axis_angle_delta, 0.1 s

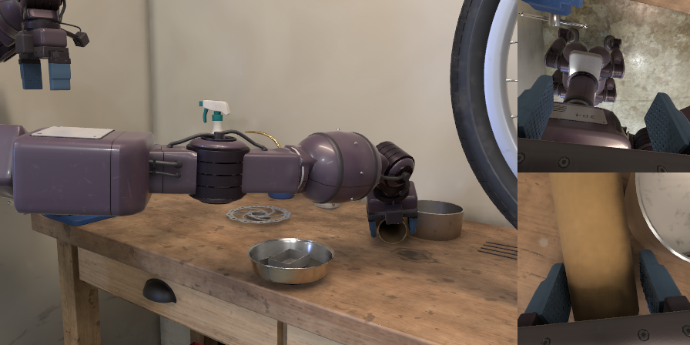R 889 -616 32, 52 15 -84, 47 -87 14, 68. L 457 -54 324, 0 0 -100, 0 -100 0, 94. Camera -69 -1002 335, 78 60 -19, 61 -79 0

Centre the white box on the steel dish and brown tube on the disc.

right position: 0.0 0.1 0.1; rotation: -0.78 -0.27 -0.57 0.2; gripper: 5.5
left position: 0.0 0.0 0.0
